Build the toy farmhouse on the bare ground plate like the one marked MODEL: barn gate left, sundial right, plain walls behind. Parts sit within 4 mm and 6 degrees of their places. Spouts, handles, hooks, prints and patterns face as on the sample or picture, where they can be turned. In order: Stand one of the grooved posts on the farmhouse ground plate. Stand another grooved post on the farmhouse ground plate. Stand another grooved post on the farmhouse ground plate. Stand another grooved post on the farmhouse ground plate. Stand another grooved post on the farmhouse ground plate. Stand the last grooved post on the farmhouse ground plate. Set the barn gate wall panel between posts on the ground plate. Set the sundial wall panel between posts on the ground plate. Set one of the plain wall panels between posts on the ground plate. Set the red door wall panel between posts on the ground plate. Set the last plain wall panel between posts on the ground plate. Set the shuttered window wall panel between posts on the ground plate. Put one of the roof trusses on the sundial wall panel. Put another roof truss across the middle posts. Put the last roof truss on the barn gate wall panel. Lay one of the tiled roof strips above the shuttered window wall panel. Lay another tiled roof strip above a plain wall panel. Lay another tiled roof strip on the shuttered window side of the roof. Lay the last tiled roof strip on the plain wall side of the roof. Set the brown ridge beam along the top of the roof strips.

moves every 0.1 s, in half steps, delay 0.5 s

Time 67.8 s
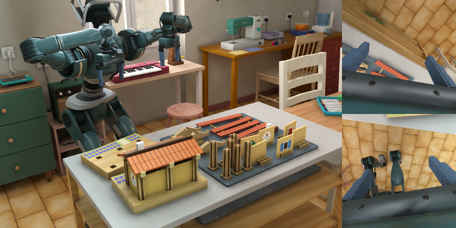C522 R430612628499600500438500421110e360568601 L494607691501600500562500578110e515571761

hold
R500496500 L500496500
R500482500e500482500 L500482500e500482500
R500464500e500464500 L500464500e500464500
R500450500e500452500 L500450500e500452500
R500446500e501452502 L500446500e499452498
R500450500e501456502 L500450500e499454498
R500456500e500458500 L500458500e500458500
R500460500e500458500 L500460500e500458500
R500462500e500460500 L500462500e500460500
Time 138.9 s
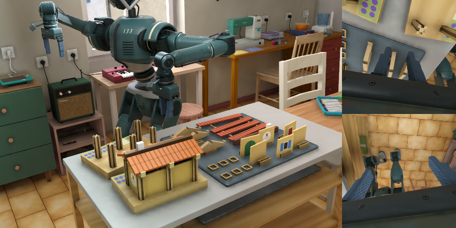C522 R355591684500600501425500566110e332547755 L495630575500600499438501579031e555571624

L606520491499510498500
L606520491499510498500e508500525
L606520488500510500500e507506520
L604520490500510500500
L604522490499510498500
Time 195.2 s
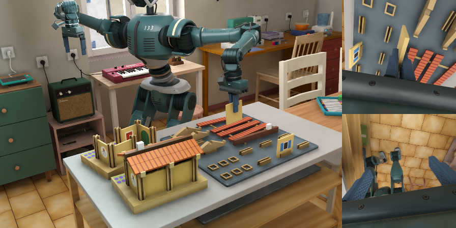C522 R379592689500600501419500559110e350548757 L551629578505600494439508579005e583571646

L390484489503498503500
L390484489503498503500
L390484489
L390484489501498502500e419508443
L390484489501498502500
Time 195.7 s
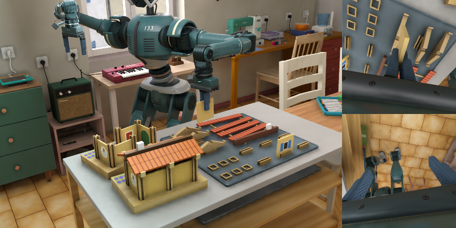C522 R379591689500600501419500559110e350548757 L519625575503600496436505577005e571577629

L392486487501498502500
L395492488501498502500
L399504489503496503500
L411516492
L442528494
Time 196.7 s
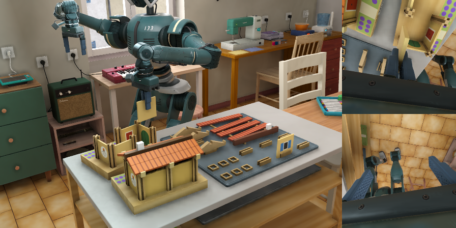C522 R379591689500600501419500559110e350547757 L467621570500600500433500574005e530582606

hold
L501514502
L501528502
L503536500502500499500
L502532499
L500526500
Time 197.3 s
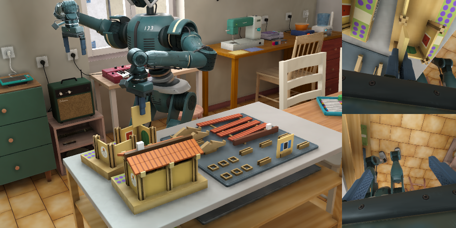C522 R379591689500600501419500559110e350548757 L465625569500600500433500574005e530584606

L500520500
L500510500
hold
hold
L500512500
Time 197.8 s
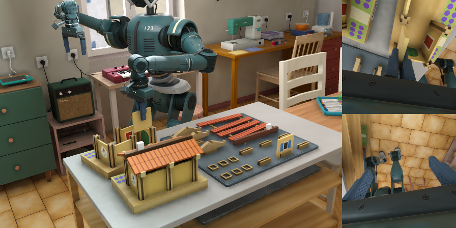C522 R379591689500600501419500559110e350548757 L466632569501600500433500574005e530586606

L500528500
L500546500
L500558500
L500566500
L500566500
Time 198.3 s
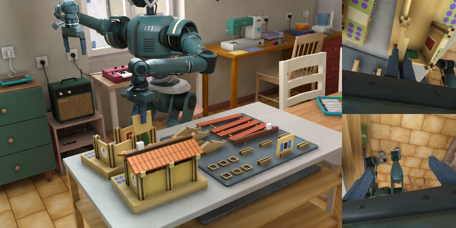C522 R379591689500600501419500559110e350548757 L466635569501600500433500574005e530587607

L500554500
L500538500
L500524500
L501516502
L501508502
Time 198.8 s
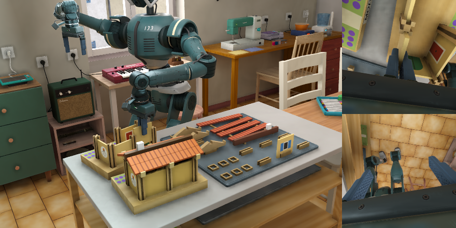C522 R379591689500600501419500559110e350548757 L465650569501600500433500574005e530593608

hold
hold
L500502500500500500511
hold
hold
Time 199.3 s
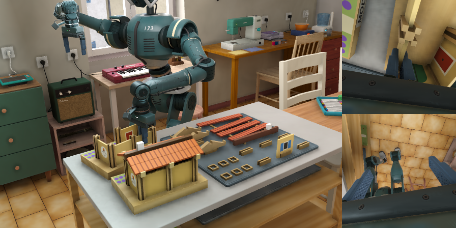C522 R379591689500600501419500559110e350547757 L465656569501600500433500574005e530595608

hold
hold
hold
hold
hold
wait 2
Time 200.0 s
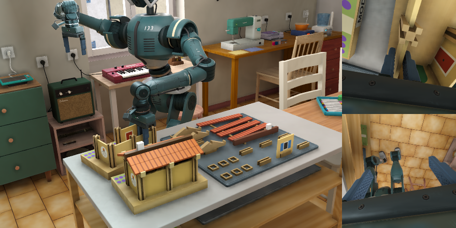C522 R379591689500600501419500559110e350548757 L465657569501600500433500574016e530595608

L499484498500500500509
L500464500
L504434499
L514416498
L541414499
L570428498500502500500
L591448499500504500500
L601462498500504500500
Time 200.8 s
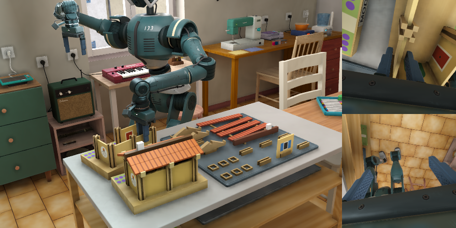C522 R379591689500600501419500559110e350548757 L466650569501600500433501574025e531593608

L607474498502504499500
L609480499500504497500
L609486499499504498500
L611490497499504498500
L611494497500504500500
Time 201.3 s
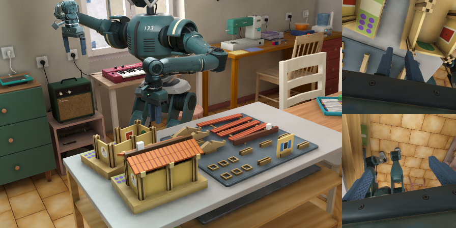C522 R379591689500600501419500559110e350548757 L484632569500600499435501576025e546585611

L609496499500504500500
L611498497499504498500
L611500497
L610502496499504498500
L611504497500504500500
